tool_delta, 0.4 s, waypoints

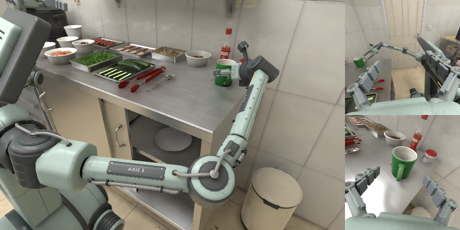R 229 299 744, -7 41 91, 100 1 7, 116. L -394 64 710, 75 7 -66, -64 -17 -75, 116. Camera 1273, 0 55 83, 100 -1 0

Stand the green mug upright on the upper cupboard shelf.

R518503578500500500500 L500500500
